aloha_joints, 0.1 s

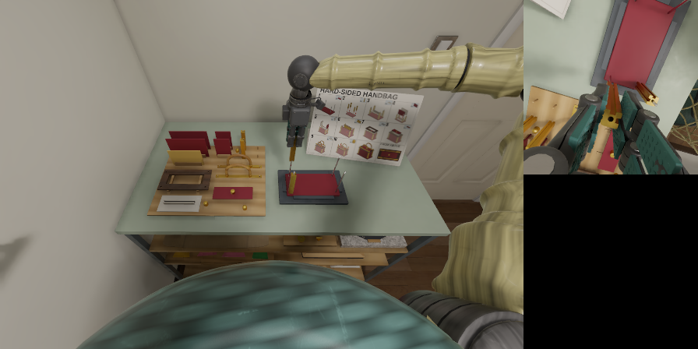R joints 111 52 67 116 99 80 -21, 660 -222 230, 0 -1 -100, -99 15 0, 17. Torso joints 709. Base. Head -10 51. Camera 125 -14 731, 62 -11 -78, -17 -99 0
[1.936, 0.916, 1.172, 2.031, 1.720, 1.389, -0.362, 0.15, 0.709, 0.000, 0.000, 0.000, -0.173, 0.889]

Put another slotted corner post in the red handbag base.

[1.906, 0.913, 1.148, 2.034, 1.681, 1.350, -0.353, 0.00, 0.708, 0.000, 0.000, 0.000, -0.173, 0.889]
